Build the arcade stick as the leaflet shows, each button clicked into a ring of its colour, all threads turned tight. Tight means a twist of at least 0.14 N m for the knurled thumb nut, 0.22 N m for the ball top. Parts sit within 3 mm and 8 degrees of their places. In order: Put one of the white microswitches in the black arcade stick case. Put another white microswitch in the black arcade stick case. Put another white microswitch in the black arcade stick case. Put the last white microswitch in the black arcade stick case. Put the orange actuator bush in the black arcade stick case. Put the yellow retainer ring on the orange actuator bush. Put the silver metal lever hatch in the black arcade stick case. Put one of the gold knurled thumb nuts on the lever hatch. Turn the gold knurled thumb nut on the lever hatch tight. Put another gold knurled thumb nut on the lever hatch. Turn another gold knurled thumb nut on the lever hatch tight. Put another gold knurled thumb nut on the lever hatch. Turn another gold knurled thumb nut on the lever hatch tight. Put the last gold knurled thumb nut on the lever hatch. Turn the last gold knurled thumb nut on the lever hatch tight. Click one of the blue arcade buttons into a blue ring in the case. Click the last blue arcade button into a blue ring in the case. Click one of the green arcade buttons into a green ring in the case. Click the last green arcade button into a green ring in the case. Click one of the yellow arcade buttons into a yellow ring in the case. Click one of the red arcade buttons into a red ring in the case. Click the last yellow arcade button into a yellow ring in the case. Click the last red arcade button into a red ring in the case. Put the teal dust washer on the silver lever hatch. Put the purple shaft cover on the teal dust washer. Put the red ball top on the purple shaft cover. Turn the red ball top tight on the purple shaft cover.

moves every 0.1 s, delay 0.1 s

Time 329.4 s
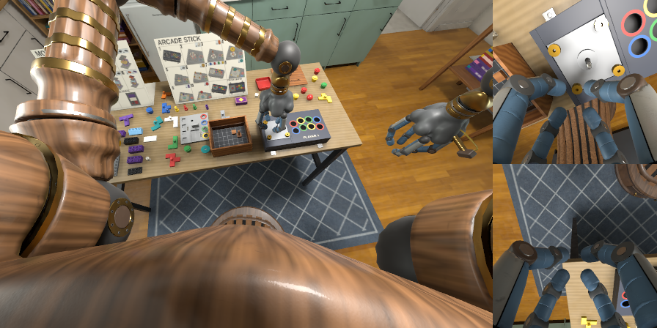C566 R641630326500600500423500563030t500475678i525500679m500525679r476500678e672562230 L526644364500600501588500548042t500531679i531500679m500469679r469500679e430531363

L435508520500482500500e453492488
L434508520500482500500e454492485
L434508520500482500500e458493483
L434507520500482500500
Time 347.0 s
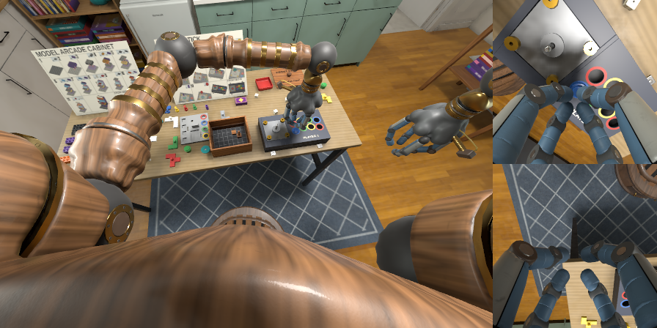C566 R641630326500600500423500563030t500475678i525500679m500525679r476500678e672562230 L552647370500600501476499597023t500522679i521500679m500479679r479500679e442574367

L436505509499494500500e447500498
L433505509499494500500m500497500e444501494
L431505509499494501500e445498491
L431506509499494501500e445498487
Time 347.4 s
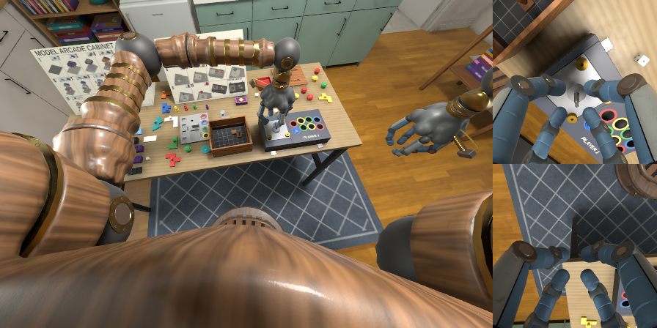C566 R641630326500600500423500563030t500475678i525500679m500525679r476500678e673562229 L525648374501600500467500594042t500531679i531500679m500470679r469500679e415575363

L431506509499493501500e445499483
L431505510499493501500e447497480
L431506510499494501500e449497477
L432506510500494501500e451496474
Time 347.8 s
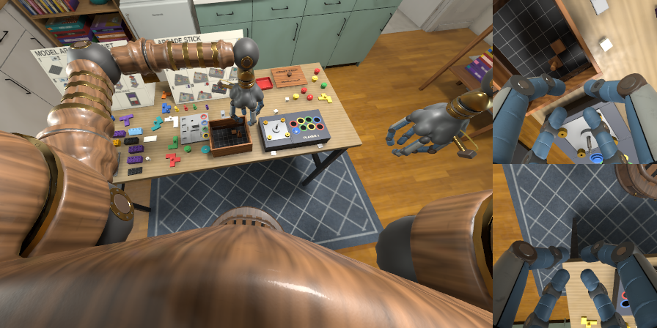C566 R641630326500600500423500563030t500475678i525500679m500525679r476500678e673562229 L498649377501600500459500591042t500531679i531500679m500470679r469500679e394575356

L432506510500494501500e453497471
L431505509499494500500e455495468
L431505509499494500500e459494467
L432505510500494501500e462494466
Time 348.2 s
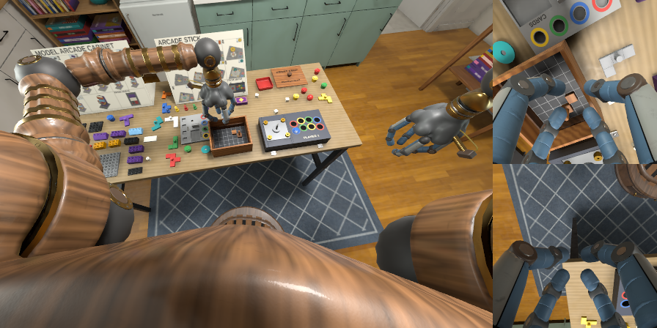C566 R641630326500600500423500563030t500475678i525500679m500525679r476500678e673562229 L465651381501600500450501586042t500531679i531500679m500470679r469500679e366575337

L432506510500493501500e465494465
L431506509500493501500e468494464
L431505509500494501500e471494464
L432505510500494500500e475492466
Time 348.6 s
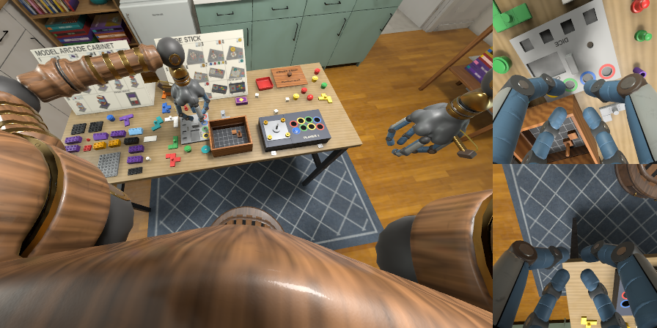C566 R642630326500600500423500563030t500475678i525500679m500525679r476500678e673562229 L439653384501600500442500582042t500531679i531500679m500470679r469500679e354574323

L432505510500494500500
L431505509500494501500
L432506509500494501500e484494471
L432506510500493501500e487493475
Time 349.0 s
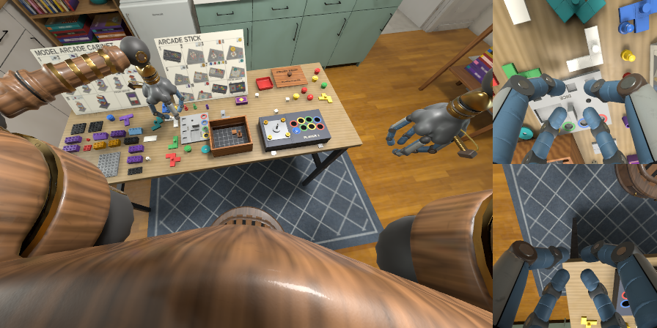C566 R642630326500600500423500563030t500475678i525500679m500525679r476500678e673562229 L406654388501600500435500576042t500531679i531500679m500470679r469500679e342573304

L432506510500493501500e489495477
L432506509500494500500e490495478
L431505509500494500500e492495482
L431505509500494501500e494496486
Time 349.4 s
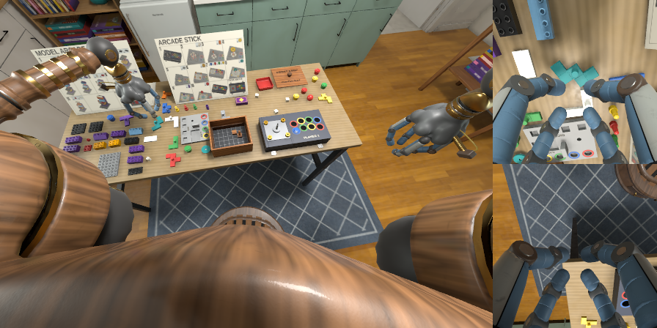C566 R642630326500600500423500563030t500475678i525500679m500525679r476500678e673563229 L376656391501600500427501569042t500531679i531500679m500470679r469500679e338573296

L432506510500494501500e496497490
L432506510501494501500e497497493
L432506510501494501500e499498498
L434505509500494501500e500496500
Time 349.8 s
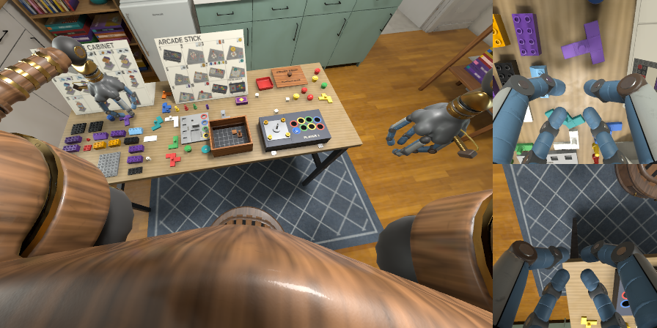C566 R642630326500600500423500563030t500475678i525500679m500525679r476500678e673562229 L350657394501600500422501563042t500531679i531500679m500470679r469500679e337573294

L441505509500494501500e502498505
L450505508500495502500e502497505
L461504507501496502500
L472504505
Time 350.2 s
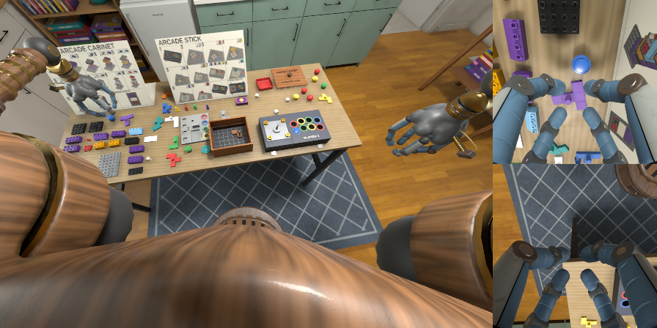C566 R642630327500600500423500563030t500475678i525500679m500525679r476500678e674563229 L325659397502600500417501556042t500531679i531500679m500470679r469500679e339575298

L485502504500499501500
hold
hold
L499502502
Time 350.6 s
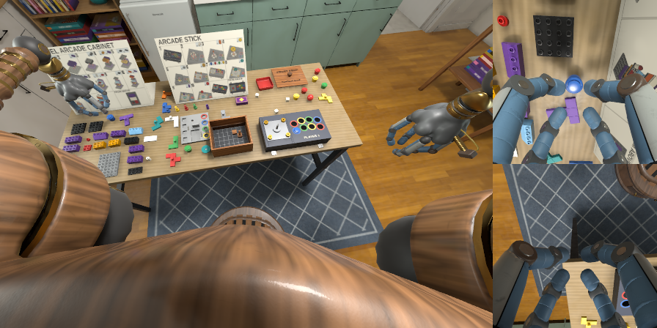C566 R642630326500600500423500563030t500475678i525500679m500525679r476500678e673562229 L317658398501600500416501554042t500531679i531500679m500469679r469500679e340575300

L499504502
L500513502
L501522502
L502526501
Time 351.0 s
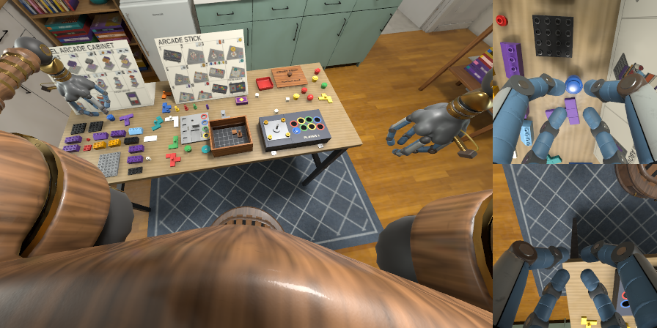C566 R642630326500600500423500563030t500475678i525500679m500525679r476500678e673562229 L317660398500600500416500554042t500531679i531500679m500470679r469500679e340576300

L501524501500500501500e499505495
L500522501e499503495
L500519501e499504496
L499513502e498500495
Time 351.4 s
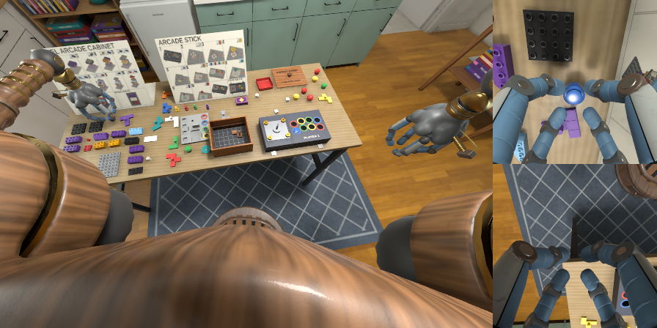C566 R642630326500600500423500563030t500475678i525500679m500525679r476500678e673563229 L318670398500600500416500554042t500531679i531500679m500470679r469500679e342581301

hold
hold
hold
Lt500497500i497500500m500503500r504500500
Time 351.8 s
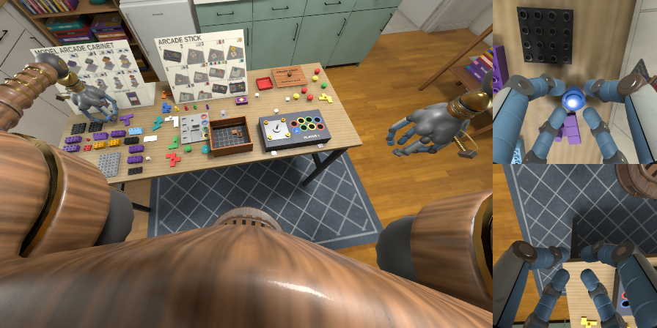C566 R642630326500600500423500563030t500475678i525500679m500525679r476500678e673562229 L318672398499600500416499554042t500531679i531500679m500469679r469500679e342582301

Lt500495500i494500500m500505500r506500500
Lt500495500m500505500
Lt500495500i494500500m500506500r506500500
Lt500498499i496500498m500503498r504500498
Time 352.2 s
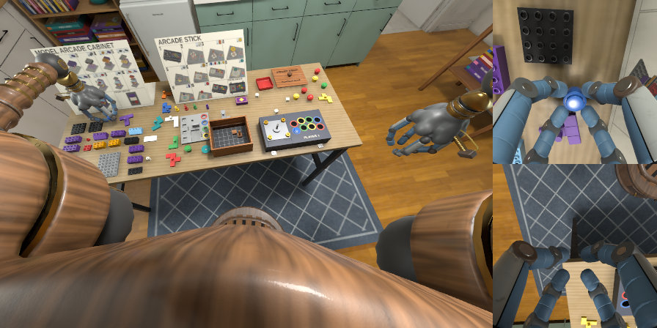C566 R642630326500600500423500563030t500475678i525500679m500525679r476500678e673562229 L318672398499600500416499554032t500526679i526500679m500474679r475500679e342582301

Lt500495497i493500496m500507496r508500496
Lt500493496i489500494m500511494r512500494
Lt500492496i489500494r512500494
Lt500493497
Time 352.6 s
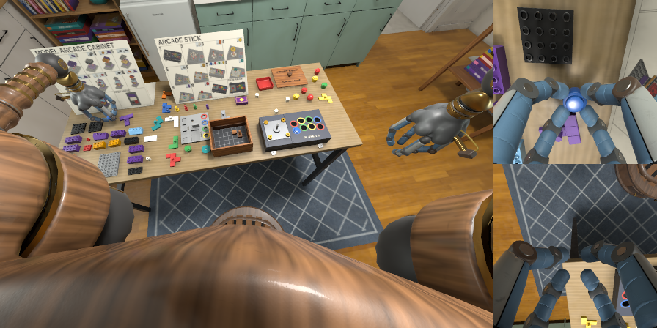C566 R642630326500600500423500563030t500475678i525500679m500525679r476500678e673562229 L318672398499600500416499554029t500524678i524500678m500476678r476500678e342582301

hold
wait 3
L499503502
hold
hold
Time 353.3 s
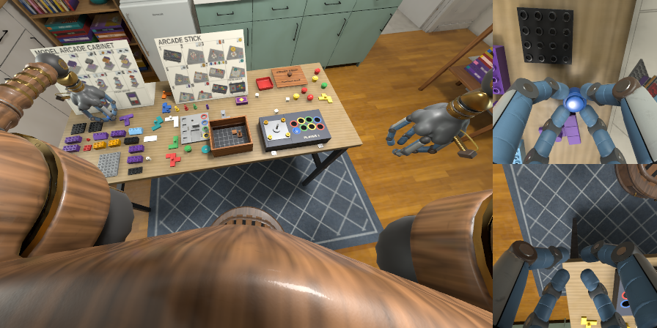C566 R642630326500600500423500563030t500475678i525500679m500525679r476500678e673562229 L318672398499600500416499554029t500524678i524500678m500476678r476500678e342582301

hold
L499491501
L500478501
L506469501
L516469501
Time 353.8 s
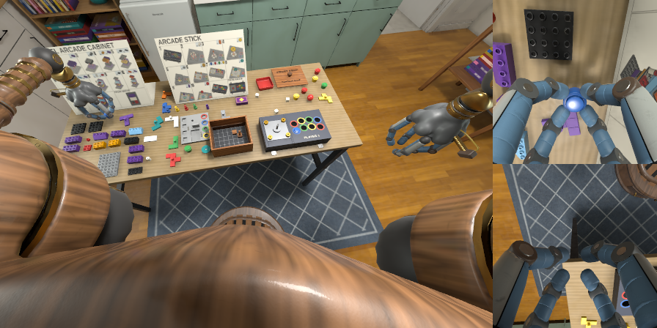C566 R642630326500600500423500563030t500475678i525500679m500525679r476500678e674562229 L319665398499600500416499554028t500524678i524500678m500476678r476500678e341579300

L530479500e492480486
L542492500500500499500e494488489
L554499499e496494492
L562501499e497494494
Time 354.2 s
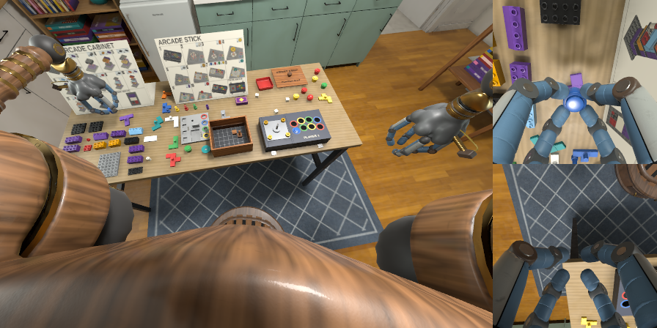C566 R642631327500600500423500563030t500475678i525500679m500525679r476500678e673563229 L337658398499600501416499554028t500524678i524500678m500476678r476500678e338574296

L566501498e499496500
L567500498e501497504
L568500498i490501496e503495509
L568501498e505497513
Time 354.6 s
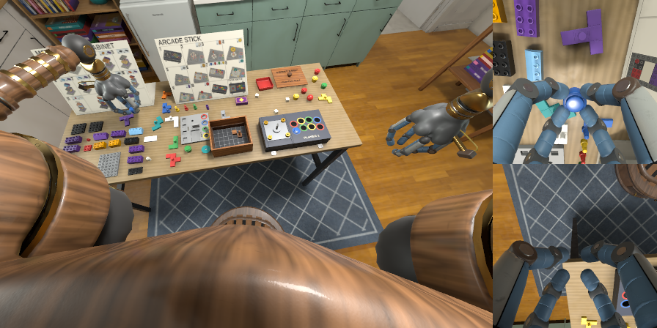C566 R642630326500600500423500563030t500475678i525500679m500525679r476500678e673563229 L367656396499600501416498554028t500524678i524500678m500476678r476500678e339573298

L568500499e508497519
L568500499e510498522
L568500498e512500524
L568500498e516501529
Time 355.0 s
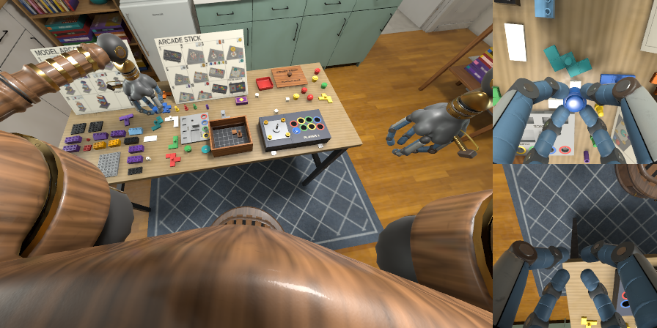C566 R642630326500600500423500563030t500475678i525500679m500525679r476500678e673562229 L397655395499600501416499554029t500524678i524500678m500476678r477500678e343573307

L568500498e518500531
L568500498e522499535
L567500498e525501536
L567500499e529501538
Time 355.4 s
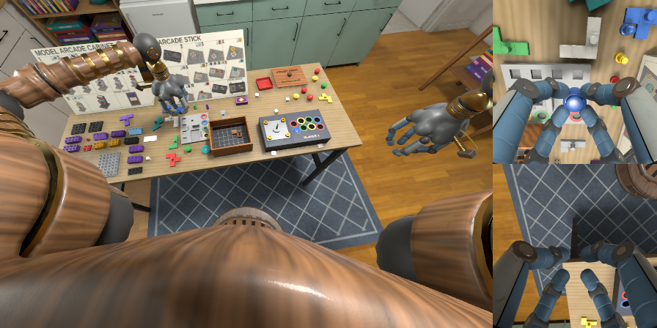C566 R642630326500600500423500563030t500475678i525500679m500525679r476500678e673562229 L427654394499600501416499554029t500524678i524500678m500476678r477500678e352574322

L568500498e533502539
L568500498e536501539
L567499498e540500539
L567499498e545501539
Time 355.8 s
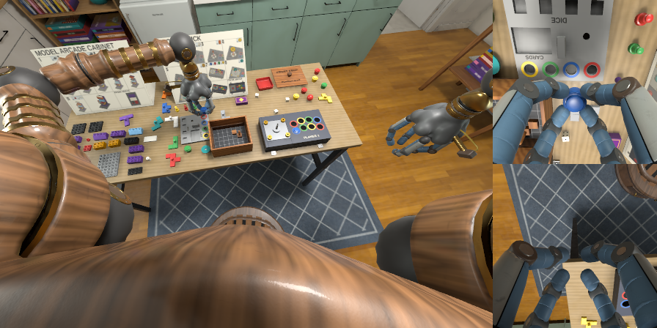C566 R642630326500600500423500563030t500475678i525500679m500525679r476500678e673562229 L457653392499600501416499554029t500524678i524500678m500476678r477500678e368576338

L568500498e549500538
L568500498e553500536
L567500498e556501533
L567500498e558500530
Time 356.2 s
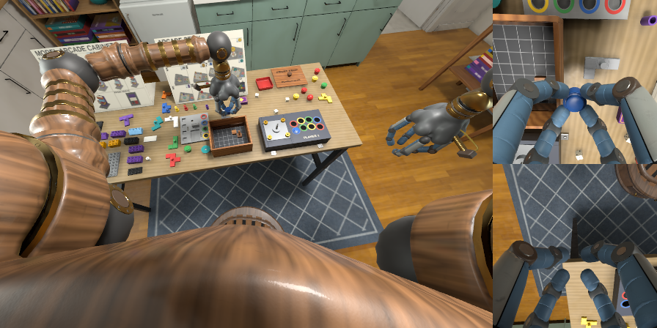C566 R641630326500600500423500563030t500475678i525500679m500525679r476500678e673562229 L487652391499600500416499554029t500524678i524500678m500476678r477500678e389577353

L567499498e561499527
L568499498i489500495m500509497e565498524
L568499498e566497520
L567499498e568496516
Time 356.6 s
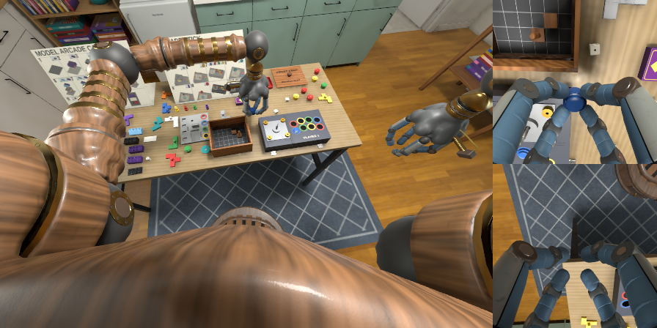C566 R641630326500600500423500563030t500475678i525500679m500525679r476500678e673562229 L517651390499600500416499554029t500524678i524500678m500476678r477500678e415577363

L567499498e567497511
L567499498e570497507
L567500498e573495503
L568499498e574494498
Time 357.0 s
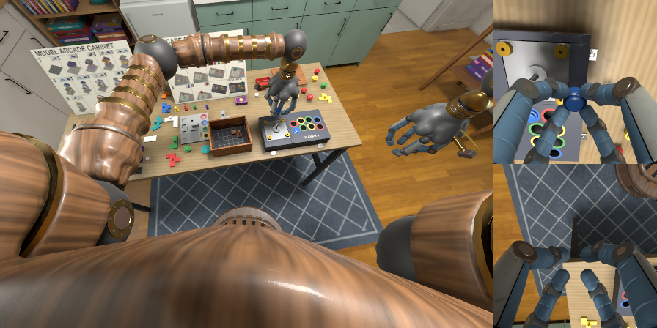C566 R641630326500600500423500563030t500475678i525500679m500525679r476500678e672562229 L546650388499600500416499554029t500524678i524500678m500476679r477500678e444576366

L567499498e573496492
L566499498e573496487
L560500499e569496483
L553501500e563496480
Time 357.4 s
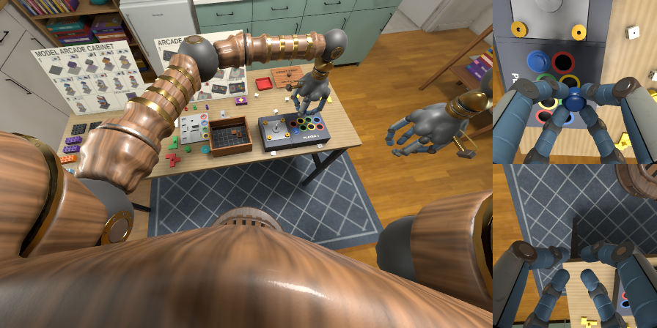C566 R641630326500600500423500563030t500475678i525500679m500525679r476500678e672562229 L572649387499600499416500554028t500524678i524500678m500476679r477500678e466575364

L542504500e553497480
L532510500e543501481
L517517502e528506486
L505521503e516507491
